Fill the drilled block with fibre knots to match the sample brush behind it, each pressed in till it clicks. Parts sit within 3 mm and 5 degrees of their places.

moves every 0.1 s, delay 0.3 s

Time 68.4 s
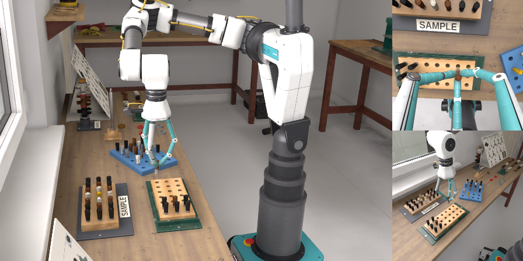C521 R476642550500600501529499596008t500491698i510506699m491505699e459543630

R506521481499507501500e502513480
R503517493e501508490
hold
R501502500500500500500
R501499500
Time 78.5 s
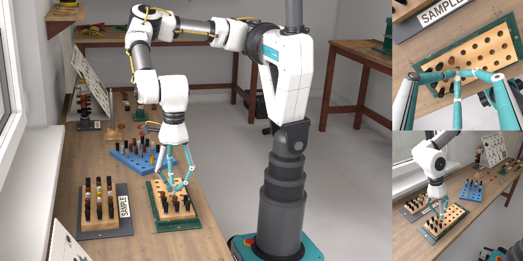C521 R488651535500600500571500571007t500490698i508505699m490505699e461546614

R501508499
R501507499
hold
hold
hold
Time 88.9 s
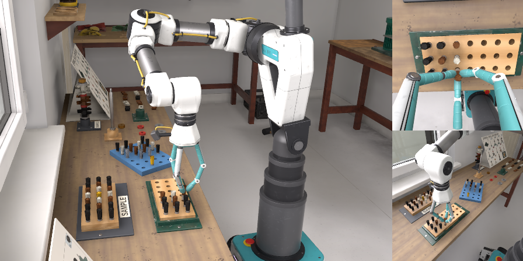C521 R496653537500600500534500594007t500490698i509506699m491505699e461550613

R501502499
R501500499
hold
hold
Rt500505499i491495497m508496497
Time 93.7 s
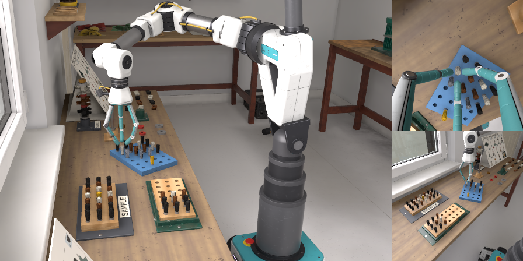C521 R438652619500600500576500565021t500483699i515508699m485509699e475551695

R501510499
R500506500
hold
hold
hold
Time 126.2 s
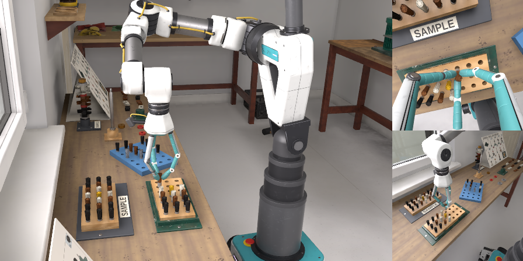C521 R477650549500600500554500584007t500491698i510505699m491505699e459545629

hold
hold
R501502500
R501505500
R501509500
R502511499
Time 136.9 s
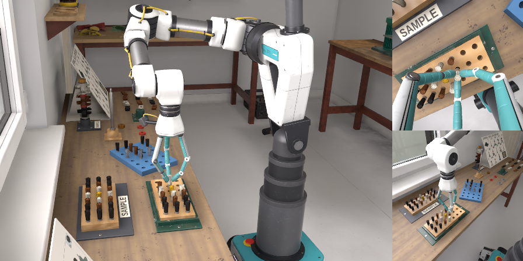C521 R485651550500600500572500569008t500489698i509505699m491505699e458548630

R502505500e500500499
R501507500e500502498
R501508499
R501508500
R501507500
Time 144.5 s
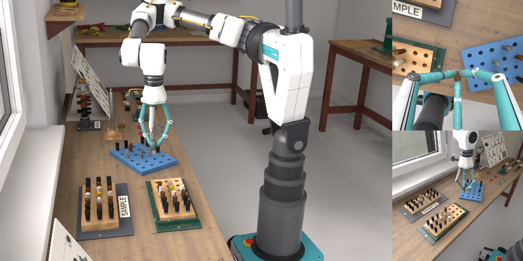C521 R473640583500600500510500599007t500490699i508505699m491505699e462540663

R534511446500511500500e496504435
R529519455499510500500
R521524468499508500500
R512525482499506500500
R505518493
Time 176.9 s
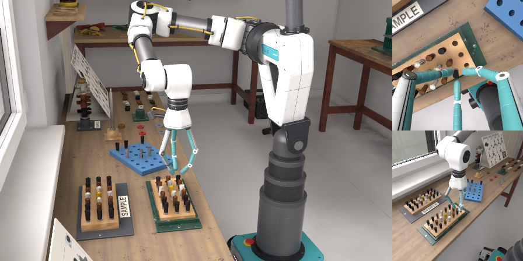C521 R487647563500600500572501570021t500483699i515509699m485508699e459544644

R455498552
R455499552
R455499552
R456499552
R456499552e522505546
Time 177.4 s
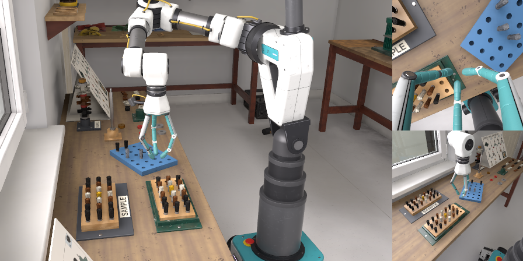C521 R469646585500600500571500570021t500482699i515509699m485508699e464545671

R456499552e522504541
R455499552
R455500551500499501500
R459504547
R466508540
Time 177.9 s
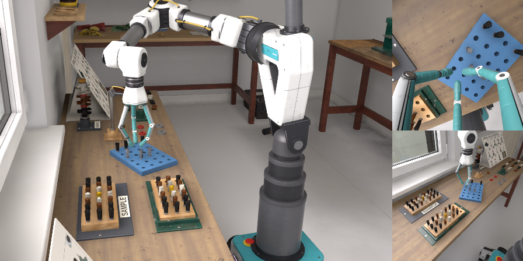C521 R449646607500600500571500570022t500482699i515509699m485508699e473547691

R477512528
R487514516
R495511506
hold
hold
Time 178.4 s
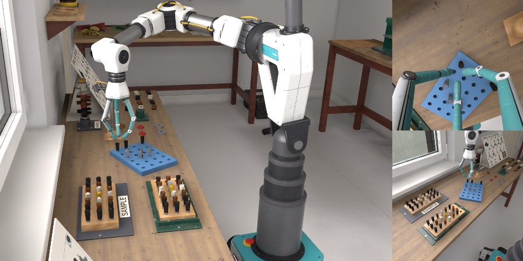C521 R433649625500600499570501571022t500482699i515509699m485508699e478551698

hold
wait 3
R502498499
hold
R501498499
R501498499
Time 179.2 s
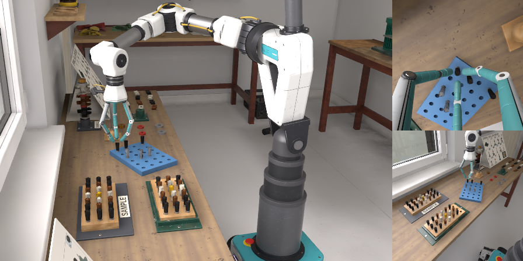C521 R433652626499600500570501571022t500482699i515509699m485508699e478552698

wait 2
R501502499
R501507499
R501511499
R501513499e496503495
R501512499
R501510499
R501506500
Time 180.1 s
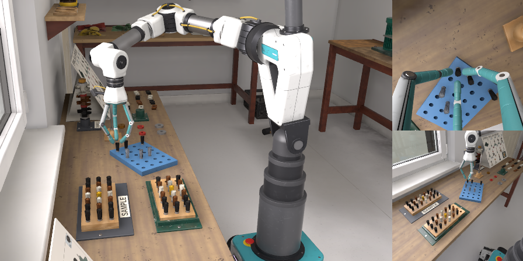C521 R432654626500600500570501571022t500482699i515509699m485508699e477553698

hold
hold
R501499499
hold
Rt500502500i499499500m502499500
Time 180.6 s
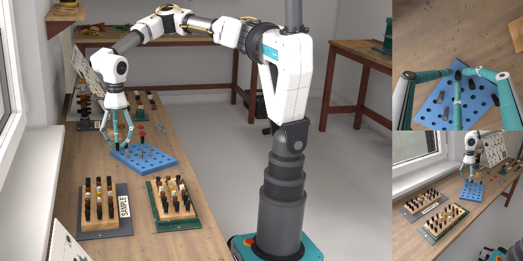C521 R432658626500600500570501571022t500482699i515509699m485508699e476553697

Rt500504500i497498500m504498500
hold
Rt500504500i497498500m504498500
Rt500504500i497498500m504498500
Ri497498500
Rt500499500i500501500m501500500
Rt500504498i494497497m506496497
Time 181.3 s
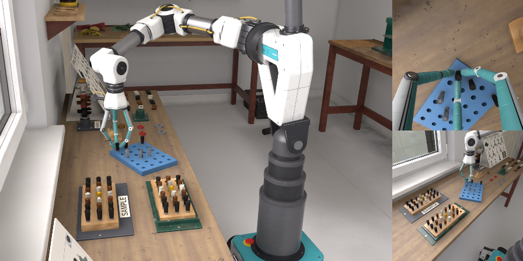C521 R432658625499600500570501571012t500487699i512507699m490506699e476553697

Rt500509497i487493495m513493495
Rt500513495i483490493m517490492
R501497500t500512496
R501490500
R502481499m516492493
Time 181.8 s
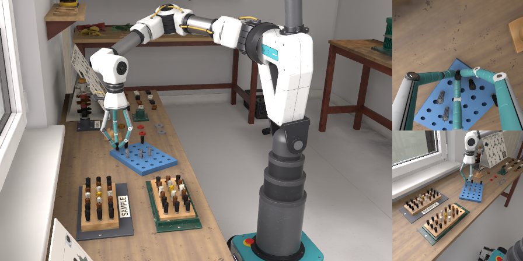C521 R432658625499600500570501571008t500490698i510506699m492504699e476553697

R504468496
R508459490
R516462476501499500500
R525471462
R533485451e484487475
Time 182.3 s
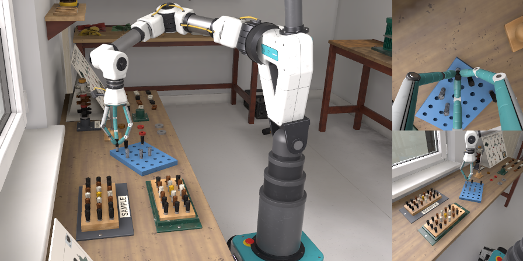C521 R433651625499600499570501571007t500490698i510506698m492504699e478551698

R536493447
R537497446500499499500
R537498446
R537499445
R537499445e481495456
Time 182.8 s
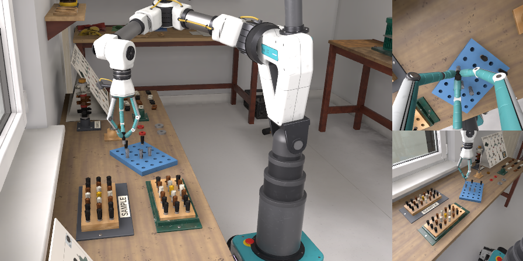C521 R444642608499600501570500572007t500490698i510506698m492504699e471545687

R537499446499499500500e483493453
R536499446e484495449
R537501446
R536504447500499500500
R532510454
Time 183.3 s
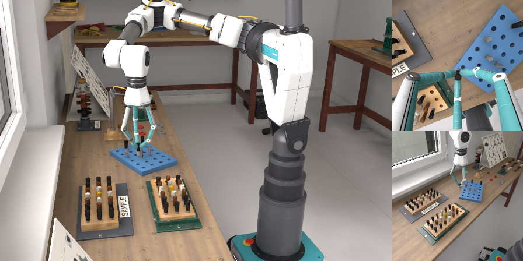C521 R459642585500600500569500573007t500490698i510506698m492504699e463542667

R526516464
R516520478
R508519489
R503512496
hold
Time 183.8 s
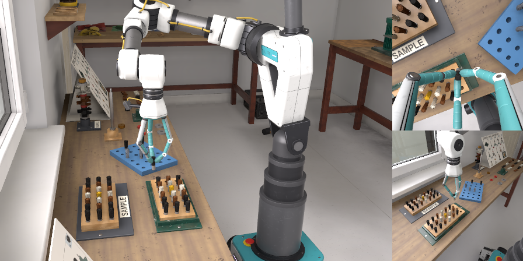C521 R473646565500600501568500573007t500490698i510506698m492504699e458545646

R501501500
hold
hold
hold
R501502499
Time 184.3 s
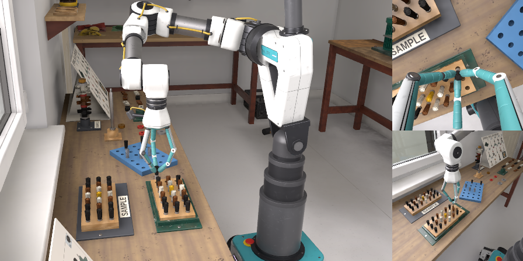C521 R474651564500600500568500573007t500490698i510506698m492504699e458547645

R501505499
R502509499
R501510499
R502510499
R501508499
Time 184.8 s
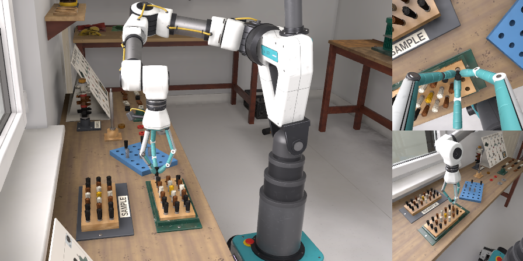C521 R474652564500600500568500573007t500490698i510506698m492504699e458548645

hold
hold
hold
hold
Rt500505498i492496497m508496497
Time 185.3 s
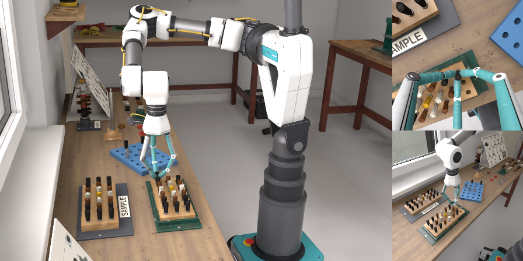C521 R474656564500600500568500573007t500490698i510506698m492504699e457550644

Rt500499500i500500501m500500501
Ri501500500m499500500
Rt500499500i501501500m499501500
Rt500498500i502501499m499501499
Rt500497500m498501500
Ri502501500m498501500
Rt500498500m496502500
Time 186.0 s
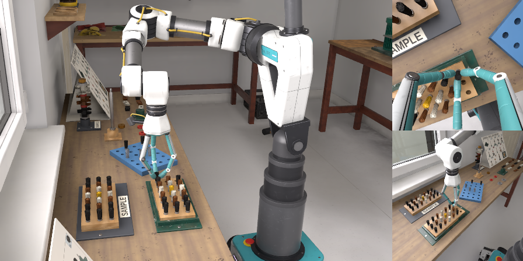C521 R474656564500600500568500573012t500488698i512507699m490506699e457550644

R501495499t500498501
R501486499t500498501i501501501e502491503
R498478506t500498501m499501501
R493473517
R485478533
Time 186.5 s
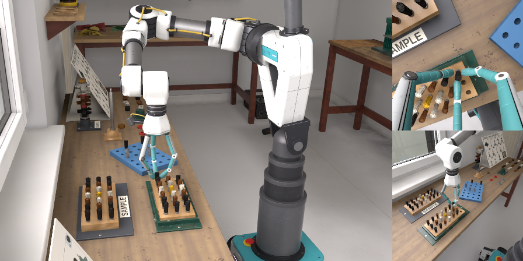C521 R474655564500600500568500573019t500484699i514508699m486508699e458549644

R477486547
R473494557500501500500
R471498560e517502564
R470499561e521502563
R470499560501501500500e523503559
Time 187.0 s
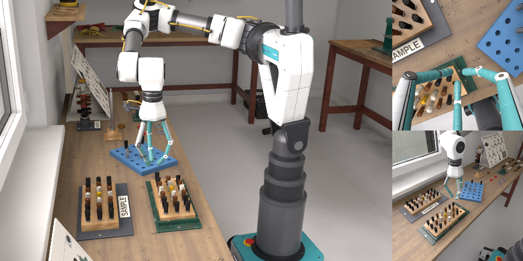C521 R468647575500600500568500573021t500483700i515509700m485509700e461545662

R470499561501501500500e525506555
R470499561e527508553
R470499561e529507550
R470499561500501500500
R472500557
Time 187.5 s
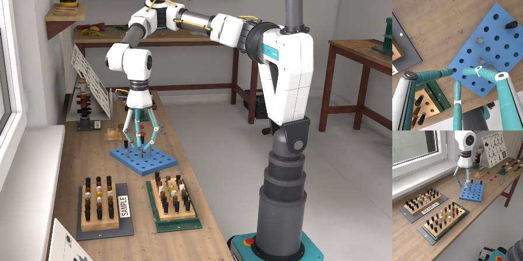C521 R454647601500600500569500572021t500483700i515509700m485509700e471546687

R475504552
R480509540501501501500
R488512526
R494512513
hold
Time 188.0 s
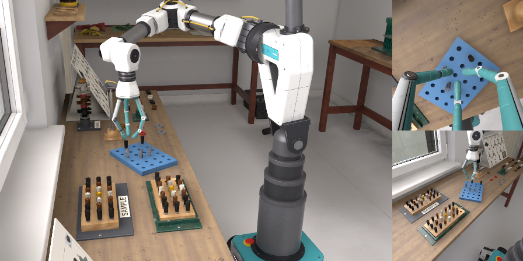C521 R442648626500600499570500572021t500483700i515509700m485509700e482550703

hold
hold
hold
R501502499
R501506499
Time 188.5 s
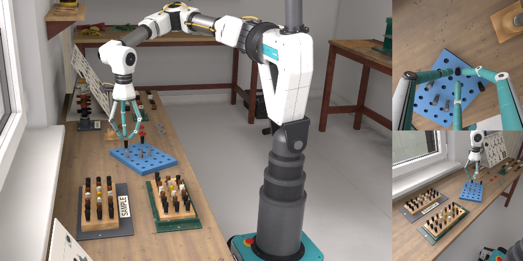C521 R439651631500600500570500571021t500483700i515509700m485509700e483552705

R501511499
R502513499
R502513499
R501510500e498502498
R501506500500500500500
hold
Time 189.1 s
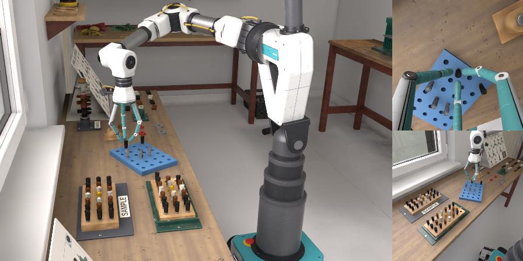C521 R439655631500600500570500571021t500483700i515509700m485509700e482553704

hold
hold
Rt500503500i497498500m503498500
Rt500505500i495497500m505497500
Rt500505500m505497500
Rt500505500i495497500m504497500
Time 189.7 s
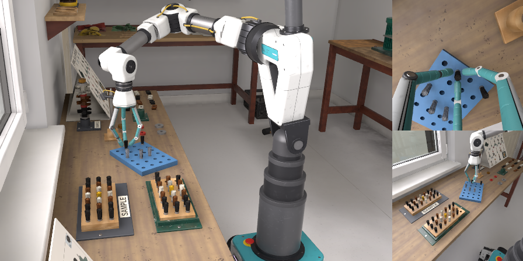C521 R439658631500600500570500571021t500483700i515509700m485508700e482553703

R501499499t500504499i495497498m506497498
Rt500509497i488493495m512493495
Rt500513494i483490491m518490491
Ri484490493
R501497499
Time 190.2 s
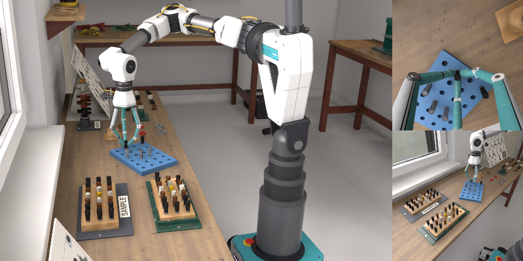C521 R439658631500600500570500571009t500489700i510506700m490505700e481553703

R501490499t500512496m516491493
R501480498i484491493
R504466495
R508458489
R517462474
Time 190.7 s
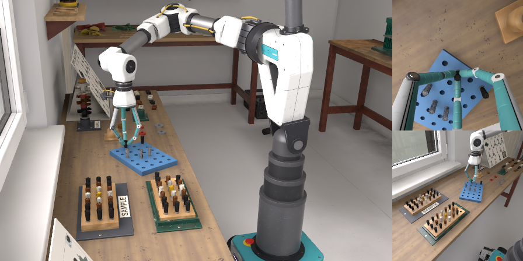C521 R439657631500600500570500571007t500490698i509505699m491505699e482553704

R526473459e487487483
R534486448e479487472
R536494444e475487464
R537498443
R537499443
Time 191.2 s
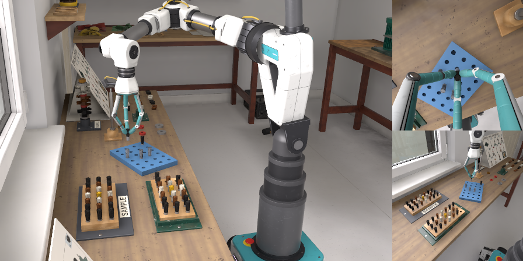C521 R445643622499600500570501571007t500490698i509505699m491505699e479547699

R538499442
R538499443
R537499443e478494448
R537499443e480494444
R537500443e482497442
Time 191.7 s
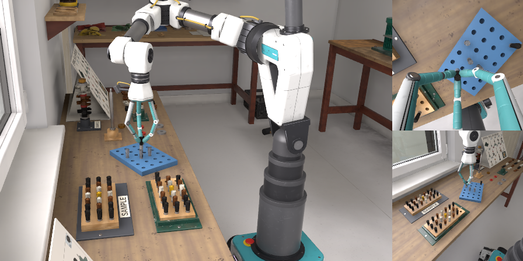C521 R460642598499600501570500571007t500490698i509505699m491505699e467543679

R536503444e485501441
R532510451e489504445
R526516461
R517521475
R509520488
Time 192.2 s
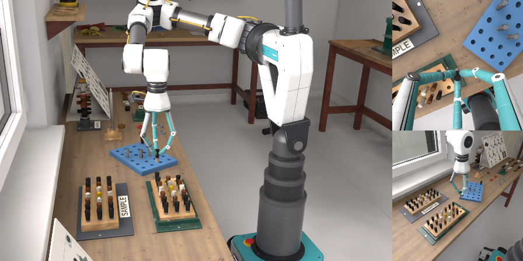C521 R476643574500600501570500571007t500490698i509505699m491505699e460541653

R503513496
hold
hold
hold
R501502500
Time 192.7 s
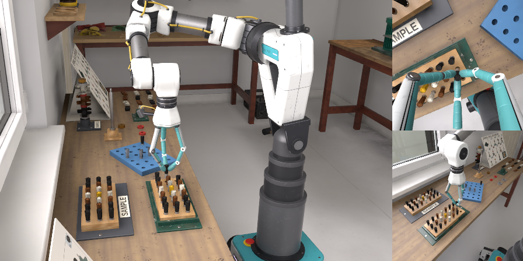C521 R481651565500600500570500571007t500490698i509505699m491505699e458545644

R502505500
R502509500
R501510499
R501510499
R501508499
hold
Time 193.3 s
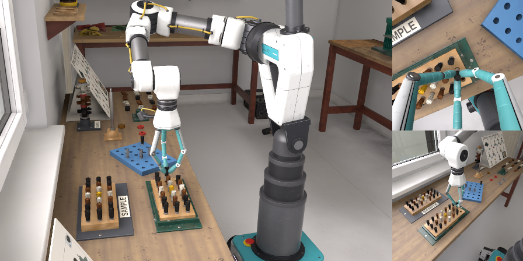C521 R481653565500600500570500571007t500490698i509505699m491505699e458547644

R501502500
hold
hold
R501499499
Rt500509497i488493495m513493495
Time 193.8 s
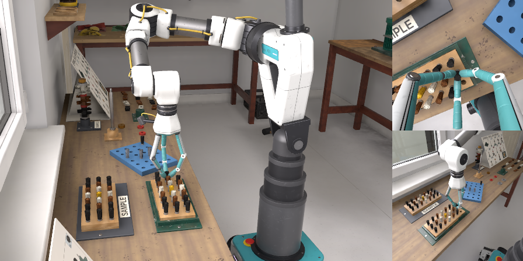C521 R481656565500600500570500571007t500490698i509505699m491505699e458548643

Rt500503499i496497498m504498498
Rt500499500i501500500m499500500
Rt500499500i501501500m499501500
Rt500498500i501501500m499501500
Rt500498500i502501500m498501500
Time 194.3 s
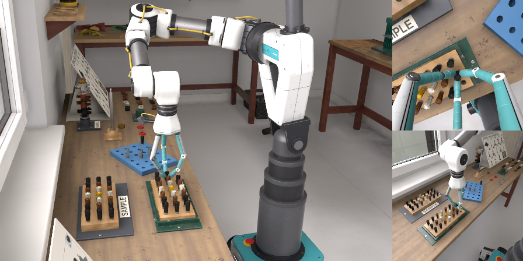C521 R481656565500600500570500571009t500489699i510506699m490506699e458548643

Rt500497500i503501500m497501500
Ri503502500m497502500
Rt500498500m497502500
Rt500498500i502501500
R501498500
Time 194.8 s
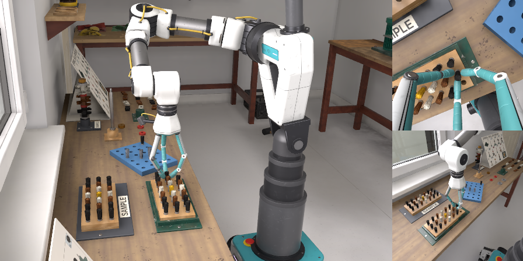C521 R481656565500600500570500571017t500485699i513508699m487507699e458548643

R501491500
R501482501t500499501
R498473508
R494470519
R488478536
R483488550e511495560
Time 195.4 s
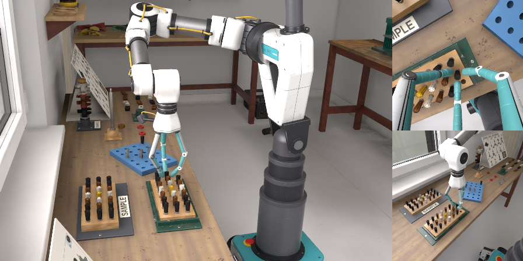C521 R481653566500600500570500571022t500483699i515509699m485509699e458546645

R480496560e516499568
R478499562e521500571
R478498562
R480499562
R479500562
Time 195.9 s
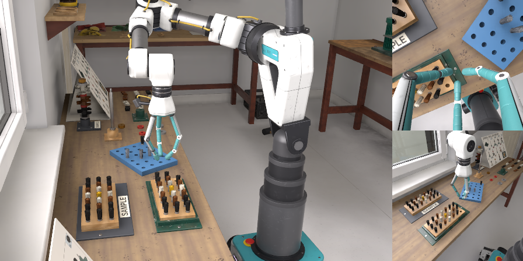C521 R474646584500600500570501571022t500482700i515509699m485509699e464543670

R479500562
R479499562
R479498562e541510553
R478499561
R479500560
